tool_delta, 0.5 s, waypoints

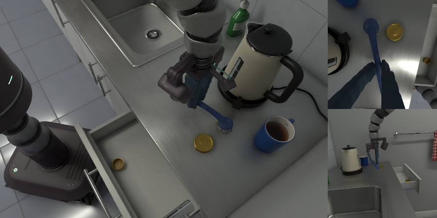R 95 587 357, 3 100 -4, -67 0 -75, 20. Camera 648, 2 87 50, 100 -2 0

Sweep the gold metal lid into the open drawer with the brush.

R491538528500500500480
